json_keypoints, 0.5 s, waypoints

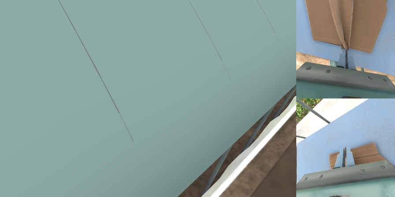R 723 -213 71, 65 -1 -76, -41 -85 -34, 7. L 291 -99 107, 5 8 -100, -44 -90 -9, 4. Base. Camera 811 -1339 1065, -30 69 -66, 91 42 2
{"right": {"points": [644.8, -212.6, 162.3, 728.5, -202.2, 75.8, 717.7, -224.7, 66.8]}, "left": {"points": [285.3, -108.5, 226.0, 285.9, -109.2, 105.5, 296.2, -88.1, 107.7]}, "base": [0.0, 0.0, 0.000]}

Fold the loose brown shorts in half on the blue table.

{"right": {"points": [638.5, -226.4, 142.0, 722.0, -216.6, 55.2, 710.9, -239.6, 46.2]}, "left": {"points": [271.5, -137.4, 185.7, 272.3, -137.7, 65.3, 281.2, -119.8, 67.0]}, "base": [-0.3, -0.4, 0.000]}
